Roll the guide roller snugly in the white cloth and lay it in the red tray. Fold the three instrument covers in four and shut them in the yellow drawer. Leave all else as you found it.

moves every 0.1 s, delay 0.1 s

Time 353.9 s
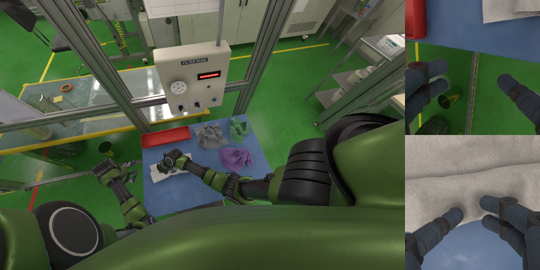C562 R446728305500600500597500523018t500482645i512516646m488517646e537653267 L395714303503587548521547414051t500535645i512467646m488467646e449654228

R501502499
hold
R502501499
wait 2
R501501499i500502502
hold
Ri500503502
hold
R502502497
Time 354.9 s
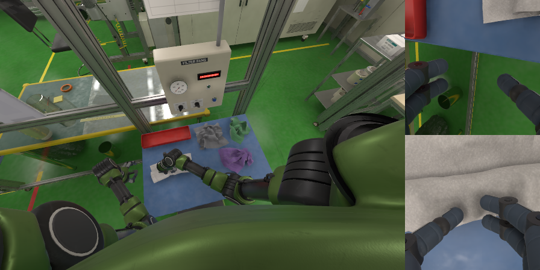C562 R446728305500600501597500523018t500482645i512517647m488517646e536653268 L395714303503587549521547414051t500535645i512467646m488467646e449654228

R503502494
R504502491
R504502489
R504502489
R504502489
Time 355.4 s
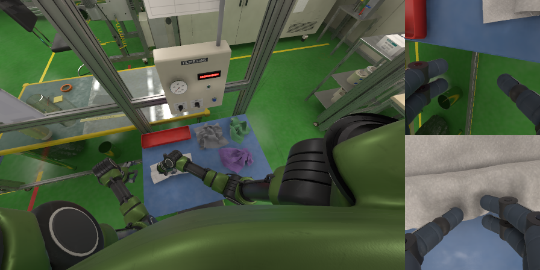C562 R447728302500600501597500523018t500482645i512517647m488517646e538653266 L395714303503587549521547414051t500535645i512467646m488467646e449654228

R504502489499499500500i500503501
R504501488
R504501488
R503500489
R503499489i500499499
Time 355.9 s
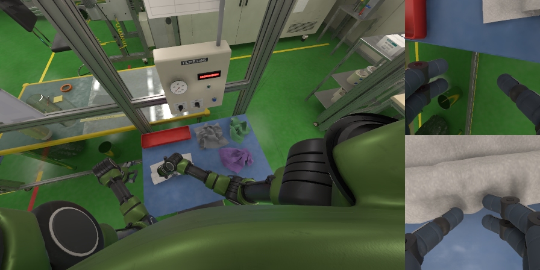C562 R448728298500600500597500524019t500482645i512519648m488517646e540653264 L395714303503587548521547414051t500535645i512467646m488467646e449654228

R504499489i500498499
R504500489
R504500489
R502499491
hold
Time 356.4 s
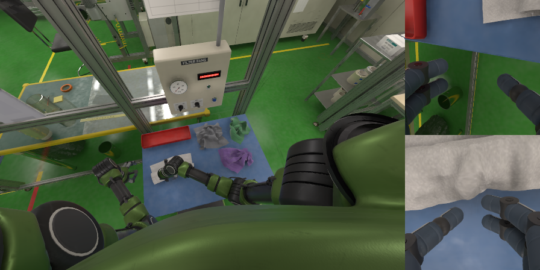C562 R449728293500600500597500524019t500482645i512518647m488517646e543654263 L395714303503587548521547414051t500535645i512467646m488467646e449654228

hold
R501500499
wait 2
R504494501 L504500498
R507489503 L507501497
R513486507 L511502496
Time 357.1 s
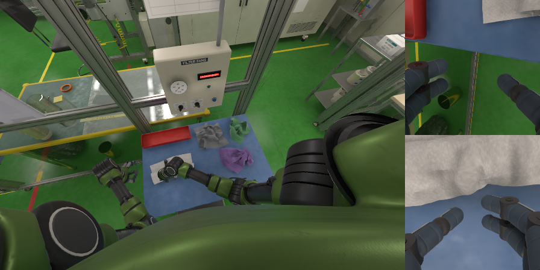C562 R450726294500600500597500524019t500482645i512518647m488517646e544654263 L396715303503587548521547414051t500535645i512467646m488467646e450654228

R519487510499501500500 L514502495499500500500
R528489515 L518502494498499501500
R535491518498501500500 L521502494497499501500
R541492521 L523503493497499501500
R544493523498500499500 L524504493497499501500
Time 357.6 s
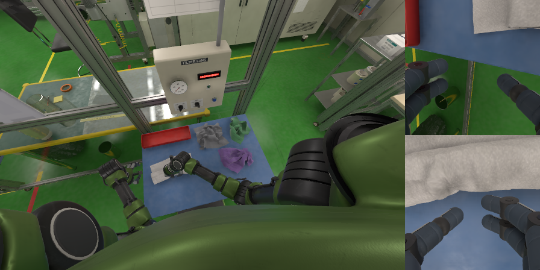C562 R461722300500600498597501523019t500482645i512518647m488517646e550654260 L402716301501589546521545413051t500535645i512467646m488467646e452653223

R546493523 L525503493497499501500
R546494523498500499500 L526503493497499501500
R543494523 L527504493497500501500
R540495522498500499500 L529504494497500501500
R534496521 L533505495497500501500
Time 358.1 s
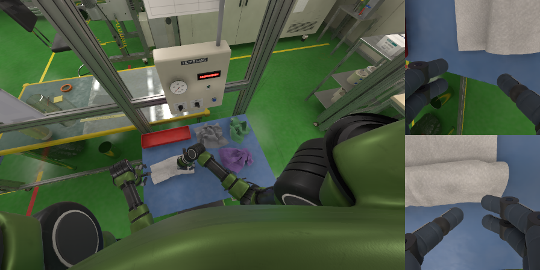C562 R479720310500600495597501523019t500482645i512518647m488517646e555654255 L413718298499591542521541411051t500535645i512467646m488467646e454652217

R529498520499500499500 L537505496497499501500
R524499520499500499500 L540506495497499501500
R521499520 L542505496497499501500
R519499519499500499500 L544505496496499501500
R518499519499500499500 L545505497496499500500
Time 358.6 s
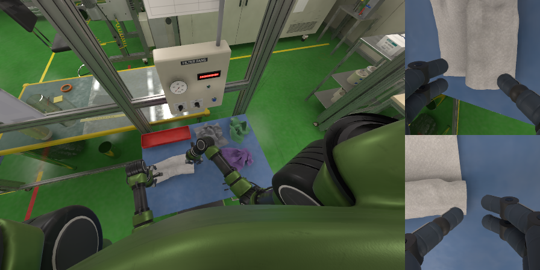C562 R489719318501600493597500523019t500482645i512518647m488517646e554654255 L429720297497593537522537410051t500535645i512467646m488467646e451651210

R518500519 L545506497496500500500
R517500518499500499500 L542506497496500500500
R512500512499500500500 L530504497
R507499506
hold
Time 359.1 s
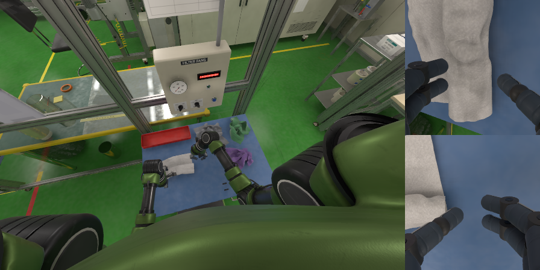C562 R495719325501600491597501523019t500482645i512518647m488517646e552654258 L444722296496595532522533408051t500535645i512467646m488467646e445651208

hold
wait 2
R500500499
hold
R499500498
hold
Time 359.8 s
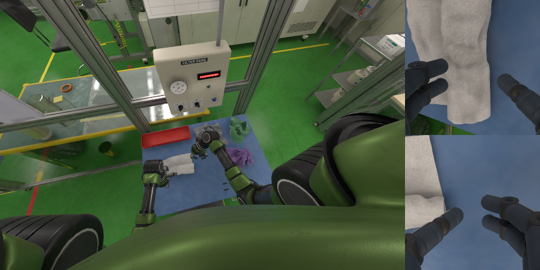C562 R495719325502600491597500523019t500482645i512518647m488517646e552654258 L444722296496595532522532408051t500535645i512467646m488467646e445651208

hold
hold
hold
R491501494501500500500t500498500i500501500m500502500 L489498507t500492500i500508500m500508500
R482501489503500500500 L477497514501500500500t500497500i500502500m500502500
R474502484504500501500 L467496520t500486497i500511498m500511498
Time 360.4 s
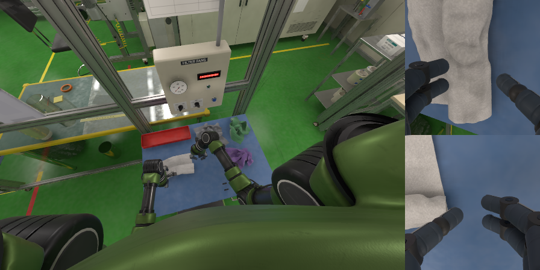C562 R491720323502600493597500523021t500480645i512518647m488518646e552654258 L440722299496594533522533408043t500531645i512471646m488471646e446651210

R471501483505500501500i500501500 L464495521501500500500t500495500i500504500m500505500
R471502482505500501500 L465496521501500500500
R471502483505500501500 L467497521m500500501
R470503483 L470500522t500487497i500510498m500510498
R469503484502500501500 L473503522499500500500t500498500i500502500m500502500
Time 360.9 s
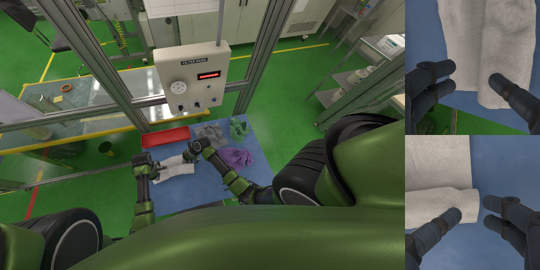C562 R480721317501600499597499523022t500480645i512519647m488519646e553654257 L427721307497594534522534409031t500524645i512476646m488476646e447653221

R468504485 L477507522498500500500t500491497i500507498m500507498
R469505486 L480509522498500500500t500505502i500498501m500497501
R470505488 L484511521497500500500i500498501
R473506489 L486512518497500499500
R478506490 L489512514
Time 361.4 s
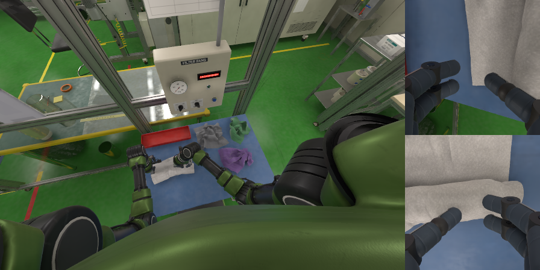C562 R468723311501600500597499523022t500480645i512519647m488519646e550654260 L419725316498595531522530407028t500523645i512478646m488478646e444654234

R484505492 L492512510498500499500
R490505495 L496512507498500500500
R495505497 L498513504498500500500
R498505499 L500513502498500500500
R500505499 L500514500498500500500
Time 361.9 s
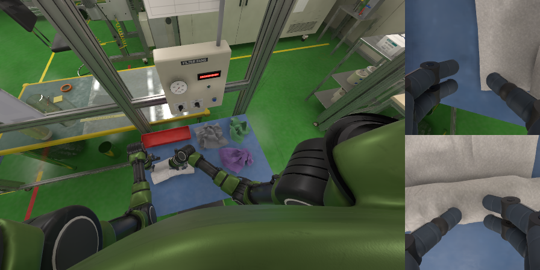C562 R463726310501600500597499523022t500480645i512519647m488519646e547654262 L416730319499596528522527406029t500523646i512478646m488477646e442654241

R501505499 L500513499498500500500
R501505499 L500513499498500500500
L501509499
hold
hold
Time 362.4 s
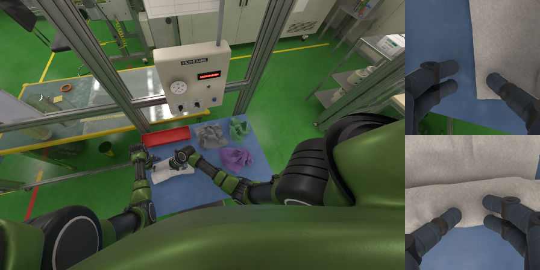C562 R463727309500600500597500523022t500480645i512519647m488519646e547654262 L416735319499597525522525406029t500523646i512478646m488477646e441654243

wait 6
R501500499
R501501499 L500500500
R501503499 L500501500
R501503500 L500502500
R501504500 L501502500
L501502500
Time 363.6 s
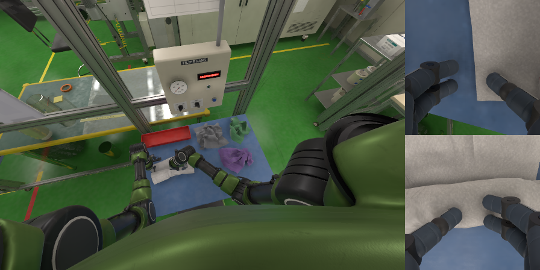C562 R463728310500600500597500523022t500480645i512519647m488519646e547654262 L416736319499597525522525406029t500523646i512478646m488477646e440654244

R502503499t500499501 L501502500
R502502499
L500501500
Lt500501500
hold
hold
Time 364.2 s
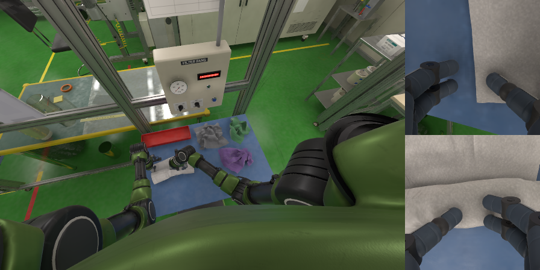C562 R462728310500600500597500523022t500481645i512519647m488519646e547654263 L416737320499597525522525406029t500523645i512478646m488477646e440653244

Rt500498502 L500501502
L499501504
L498501507500500500500
Rt500498501 L498501508t500501500
L497501508
L497501508
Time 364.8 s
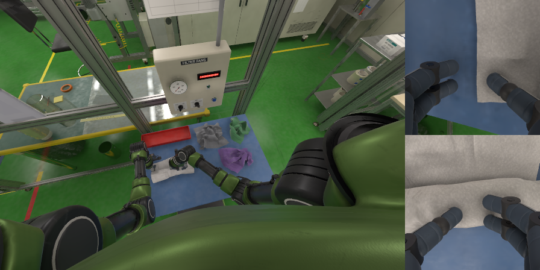C562 R462727310500600500597501523021t500481646i512519647m488519646e547654263 L415737322499597525522524406029t500524645i512478646m488477646e439653247

Rt500497500 L497501508
L497501508t500501501
L498501508
L497501508
L497502508
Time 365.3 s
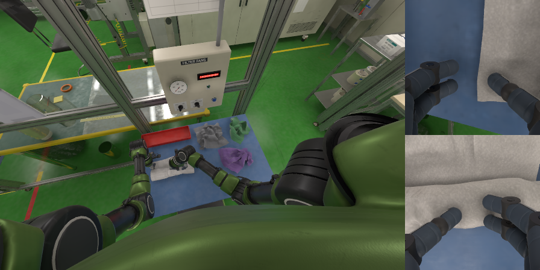C562 R462728310500600500597500523022t500480645i512519647m488519646e547654263 L414737325499597525522524406031t500525646i512478646m488477646e438652251

L497502508t500499500
L497502508
L497502508
L497502508
L497501508
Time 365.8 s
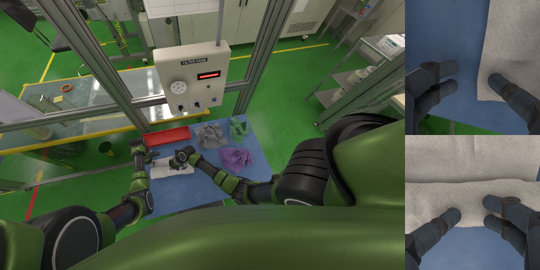C562 R462728310500600500597500523023t500479645i512519647m488519646e547654263 L413737328499597524522524406030t500525645i512478646m488477646e437652254

Rt500499501 Lt500499501
hold
hold
Lt500498500
hold
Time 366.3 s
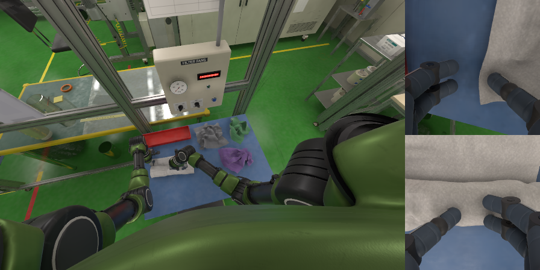C562 R462728310500600500597500523023t500479646i512519647m488519646e547654263 L413736330499597524522524406030t500525646i512478646m488477646e436651256

Rt500500501
R502503497
R503503494
R504503492
R504503491
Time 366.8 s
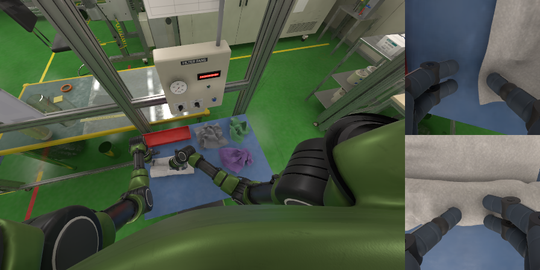C562 R463727309499600500597501523023t500480646i512519647m488519646e548654262 L413737330499597525522524406029t500523646i512478646m488477646e436651256

R504503490
R504503490 L500501500
R504503490t500500499 Lt500501500
R504503490t500501499
R504502490
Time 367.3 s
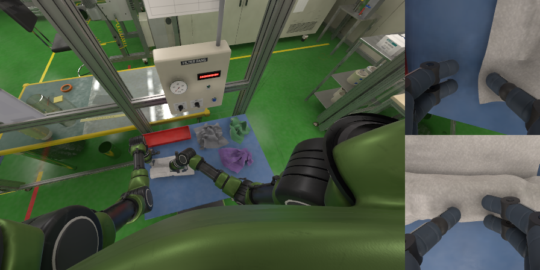C562 R464728306500600500597500523022t500479646i512517646m488519646e550654260 L413737330499597525522524406029t500523646i512478646m488477646e436651256

R504502490i500503501
R503502490
R503502490i500504502
R503501491i500505502
Ri500506502
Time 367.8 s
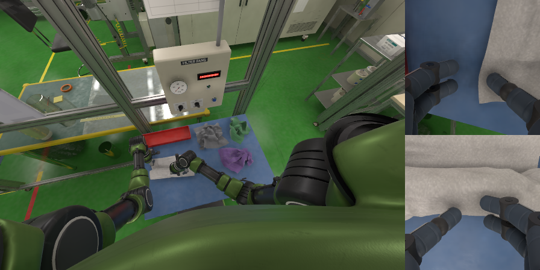C562 R465728302500600500597500523021t500480646i512516646m488519646e552654259 L413737330499597525522524406029t500524645i512478646m488477646e436651256

Ri500506502 Lt500501500
Ri500506502
hold
Ri500506502
R501501500
R500498504 Lt500501501
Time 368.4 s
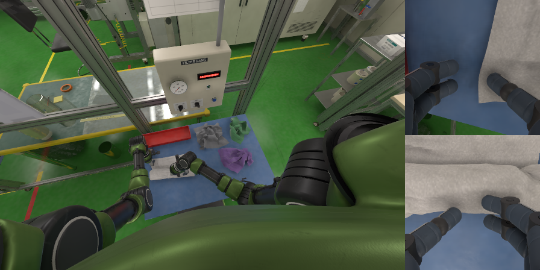C562 R465728301500600500597500523022t500480646i512518646m488519646e552654258 L413737330499597525522524406029t500524645i512478646m488477646e436651256

R499494509i500506502
R498493514i500506502
R497495517500500501500i500502501
R497499516i500497499
R497503514i500496499
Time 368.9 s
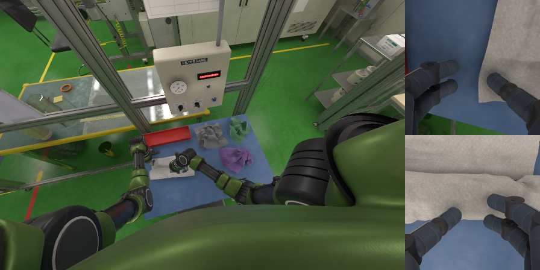C562 R464726306500600500597500523024t500480646i512523648m488519646e550654260 L413737330499597525522524406029t500524646i512478646m488477646e436651256

R497505509i500496499
R499506505
R499504502
R500502501
hold
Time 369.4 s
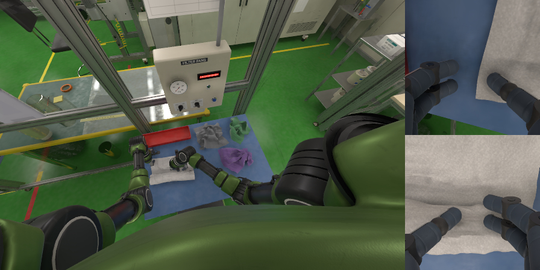C562 R463728309500600500597500523023t500480646i512520647m488519646e548654262 L413737330499597525522524406029t500524646i512478646m488477646e436651256

hold
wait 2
R500500499
R500501499
R501502499
R501503499
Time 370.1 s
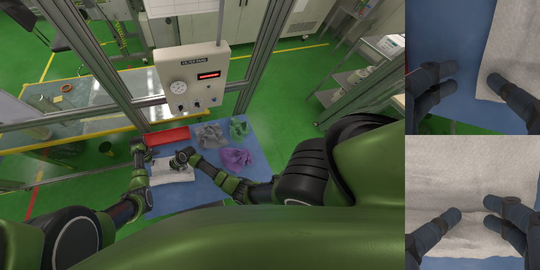C562 R463728309500600500597500523023t500480646i512520647m488519646e547654262 L413737330499597525522524406029t500524646i512478646m488477646e436651256

R501503499
R500503499
hold
hold
Lt500502500
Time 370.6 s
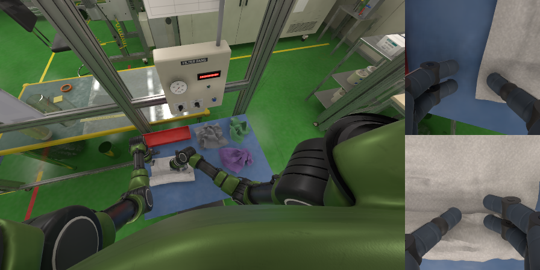C562 R463730309500600500597500523023t500480646i512520647m488519646e547654262 L413737330499597525522524406029t500524645i512478646m488477646e436651256

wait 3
L501496498503500499500t500509500i500492500m500492500
L502490496505500499500t500515500i500488500m500489500
L503485493507501498500t500516500
L503482492507501498500t500506500i500494500m500494500
L505483487507501498500t500499500
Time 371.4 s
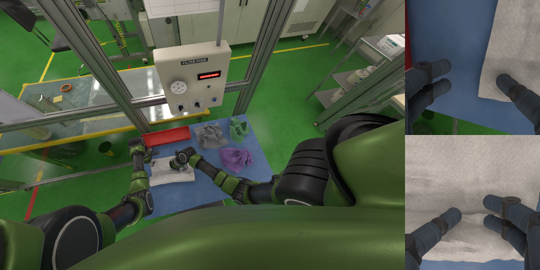C562 R463730309500600500597500523023t500480646i512520647m488519646e548654262 L413734329501595530522529407054t500538645i512467646m488468646e438652249

L507483483506501498500
R501500500 L510484476505502497500
L512484471504502496500
L514484466504502495500
L514484463503502495500
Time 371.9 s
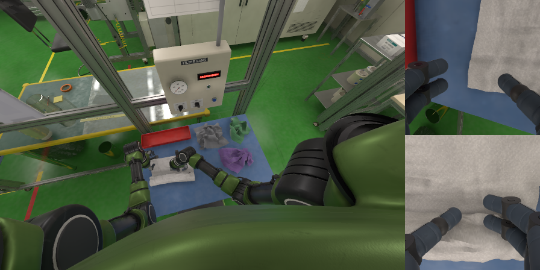C562 R463730309500600500597500523023t500480646i512520647m488519646e547654262 L417727321505593537522535409052t500536645i512466646m488466646e443654236

L515485461503502495500
L515488460502502496500
L515491460500502496500
L515494459498501495500
L514496459496501495500
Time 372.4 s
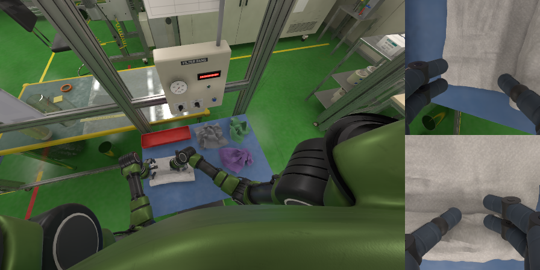C562 R463730309500600500597500523023t500480646i512520647m488519646e547654262 L423721305513591539522536409052t500536645i512466646m488466646e450653221

L513498461496501495500
L510499472497501496500
hold
hold
hold
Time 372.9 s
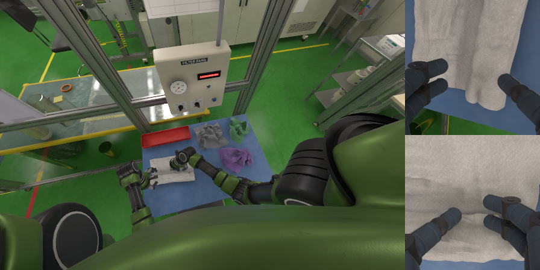C562 R463730309500600500597500523023t500480646i512520647m488519646e547654262 L427721293518592536523531408052t500536645i512466646m488466646e454652215

hold
hold
R503493500502495500500t500496500i500504499m500505500
R505486500505490500500t500488500i500512499m500513500
R506481501507487501500t500486500i500514500m500515501
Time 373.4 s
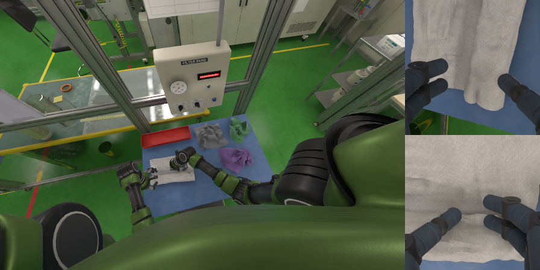C562 R464728309500600502596500527030t500476646i512523646m488523646e548654262 L427721293518592535523531408052t500536645i512466646m488466646e454652215

R506481500507486501500m500511500 L501499498
R507485499507484502500i500506500m500506500
R507488497506482502500 L502499498
R508492495506481503500 L502499499
R508494493506480503500 L503499499
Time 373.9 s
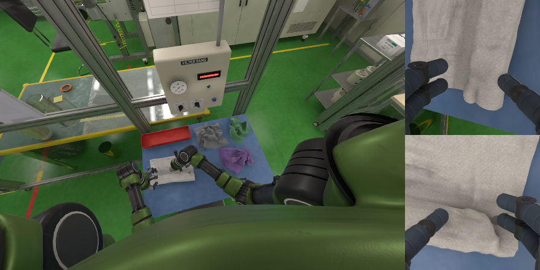C562 R466722310496599510589499547052t500465646i512534647m488534647e551654259 L427721293518592535523531408052t500536645i512466646m488466646e454652215

R508495492506480504500 L503499499
R508496492506479504500 L503500499
R508496493506479504500 L503500499
R508497492506479503500 L503500499
R507496493506480504500 L504499499
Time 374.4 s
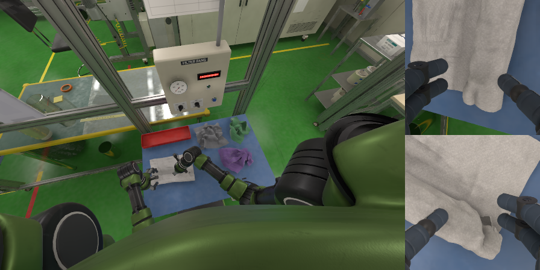C562 R469720307486598517571498570052t500465646i512534647m488534647e555654256 L428721293518592535523531408052t500536645i512466646m488466646e454652214

R507496492506480504500 L504499499
R507497493506480504500
R507498492506479503500 L503500499
R505499492506479501500 L503500499499501500500
R503500492506479500500 L504500499499502500500
